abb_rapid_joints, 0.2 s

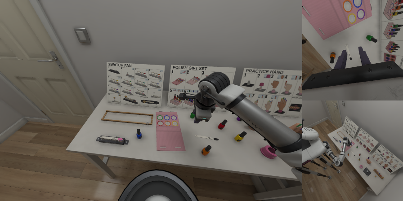R joints 90 96 -67 131 -83 97 -46, 595 -157 155, 23 -9 -97, 97 -2 24, 36. Torso joints 526. Base. Camera 252 13 545, 73 11 -67, 15 -99 0
MoveAbsJ [90.2,96.1,-67.0,131.0,-83.0,96.6,-45.9], vmax, fine, tool0;
g_MoveTo 36.1;
Set_torso [526.2];
Set_base [0.0,0.0,0.0];

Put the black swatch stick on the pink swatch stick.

MoveAbsJ [93.4,97.5,-72.4,125.6,-79.3,96.7,-53.8], vmax, fine, tool0;
Set_base [-0.2,-0.1,0.0];
